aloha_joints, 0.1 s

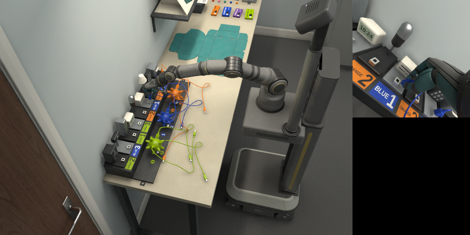R joints -30 51 -32 69 35 22 -7, 689 124 123, 14 5 -99, 99 -1 14, 3, tips 12 28 104, 14 49 106, 5 37 56. Torso joints 573. Base. Camera 105 1312 1491, 23 -60 -77, -96 -27 -7
[-0.532, 0.890, -0.555, 1.201, 0.609, 0.390, -0.122, 0.04, 0.012, 0.028, 0.104, 0.014, 0.049, 0.106, 0.005, 0.037, 0.056, 0.573, 0.000, 0.000, 0.000]

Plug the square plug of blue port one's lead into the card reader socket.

[-0.532, 0.890, -0.554, 1.201, 0.610, 0.390, -0.122, 0.00, 0.014, 0.033, 0.102, 0.014, 0.044, 0.104, 0.005, 0.038, 0.055, 0.573, 0.000, 0.000, 0.000]
